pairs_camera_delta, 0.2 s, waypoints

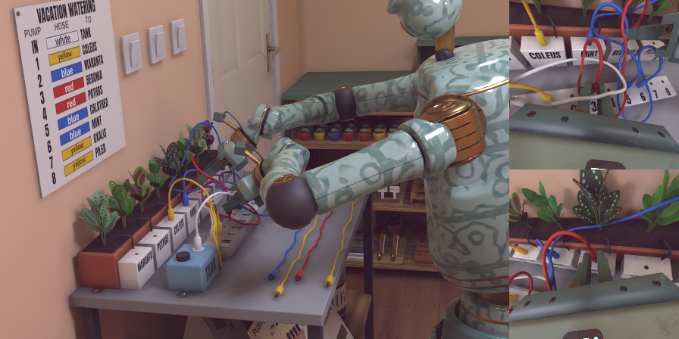R -129 21 1805, -74 65 14, -7 -28 96, 12. L -53 81 1679, -60 49 63, 58 -27 76, 12. Base. Camera 632, -6 -96 -29

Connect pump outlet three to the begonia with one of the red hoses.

R: position x=+0 y=+2 z=-1 grip=-12 | L: position x=+1 y=+3 z=+1 grip=-12 | base forward=+0 left=+0 turn_left=+0.0
